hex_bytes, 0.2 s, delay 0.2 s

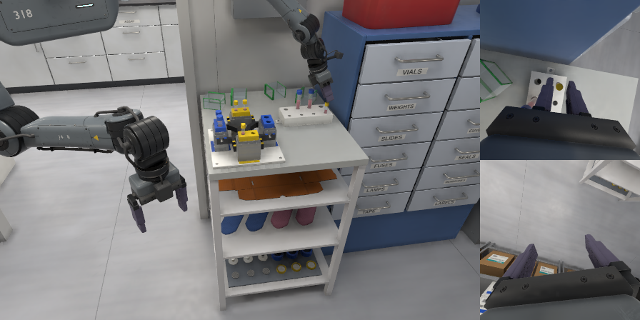R -183 547 539, 0 100 0, 79 0 62, 94. L 341 565 1197, 41 91 6, 15 0 -99, 28. Base. Camera 679, -1 59 81, 100 1 0

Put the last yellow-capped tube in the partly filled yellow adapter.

8008008008008008000007BB8038A5800800800B50800800800
